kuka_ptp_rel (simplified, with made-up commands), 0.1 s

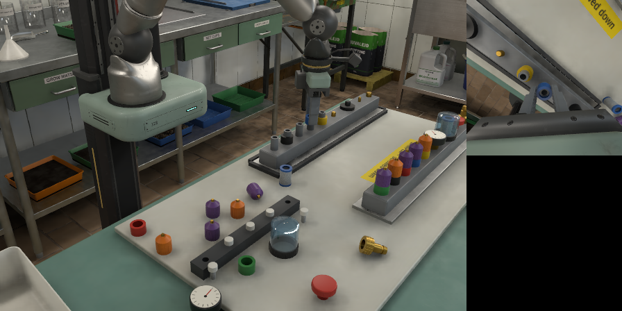R joints -10 30 11 103 -7 47 -21, 525 161 88, 0 0 -100, 71 -71 0, 28. Torso joints 529. Camera 1079 -722 542, -59 65 -48, 74 68 0

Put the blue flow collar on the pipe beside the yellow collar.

PTP_REL {A1 -0.03, A2 0.22, A3 -0.04, A4 0.08, A5 -0.06, A6 -0.29, A7 0.04}
GRIP(17.8)
